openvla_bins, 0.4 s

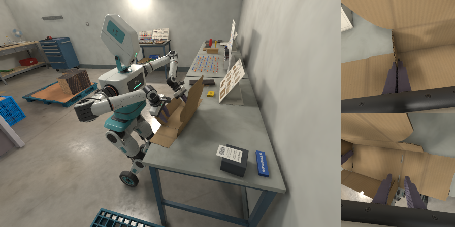R -26 29 1000, 31 53 79, -39 83 -41, 34. L 164 -60 1272, 62 77 15, -48 52 -70, 2. Base. Camera 699, -6 -82 -57

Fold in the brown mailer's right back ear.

171 155 93 181 142 104 0 128 128 128 128 128 128 6 128 128 128
